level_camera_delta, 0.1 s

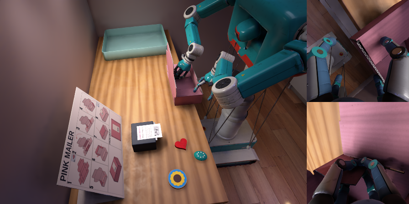R 113 772 901, -47 88 -4, 69 34 -64, 1, tips 0 -6 122, 6 0 123, 0 8 123, -7 0 123. L 252 739 728, -34 94 -5, -90 -34 -28, 113, tips 0 64 123, 63 0 123, 0 -63 123, -63 0 123. Base. Camera 795, -4 75 66, 100 6 0

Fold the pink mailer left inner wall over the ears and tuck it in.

R500504501501500498499t500523482i468500469m500469471r533500468 L500502498500502498485t500496501i500500500m500500500r498500499 B500500500
